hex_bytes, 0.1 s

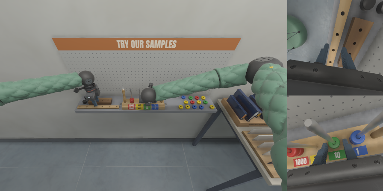R 28 621 579, 0 82 57, 100 0 0, 41. L -330 611 555, 1 100 0, 0 0 100, 34. Base. Head 0 44. Camera 671, 0 70 72, 100 0 0

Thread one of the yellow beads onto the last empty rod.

7B383F760800800800A0B800800800800800800B0E800800800800800
